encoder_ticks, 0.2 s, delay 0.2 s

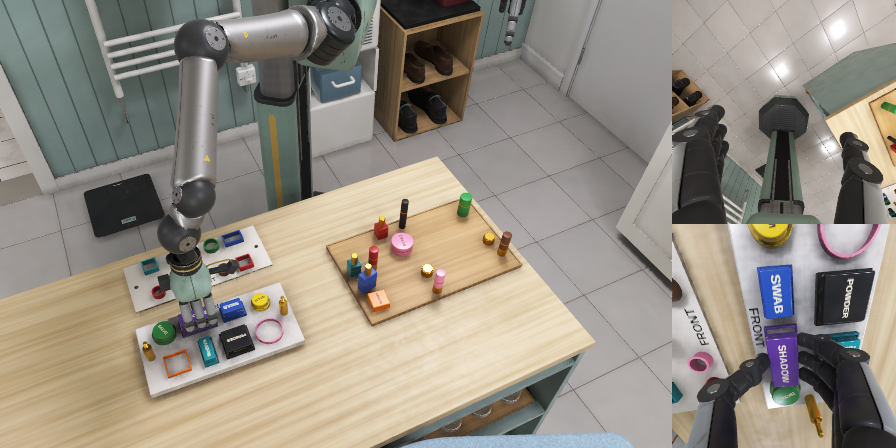R joints 51 130 -107 76 -43 31 103, -55 -816 57, 1 -8 -100, 58 -81 7, 29, tips 0 -24 145, 23 22 147, 0 23 146, -23 23 146. L joints 143 10 -118 97 -67 49 -96, 484 29 315, 0 0 -100, 0 -100 0, 126, tips 0 76 145, 23 -74 147, 0 -74 147, -23 -74 147. Torso joints 725. Base. Camera 378 -1433 1122, -15 65 -75, 97 23 0
2630,3522,835,2912,1564,2397,3217,29,0,-24,145,23,22,147,0,23,146,-23,23,146,3673,2163,700,3149,1289,2611,952,126,0,76,145,23,-74,147,0,-74,147,-23,-74,147,725,0,0,2048

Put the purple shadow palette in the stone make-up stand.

2638,3527,833,2919,1569,2382,3223,15,0,-12,141,23,15,145,0,17,144,-23,16,144,3673,2163,700,3150,1289,2611,952,126,0,76,145,23,-74,147,0,-74,147,-23,-74,147,725,0,0,2048
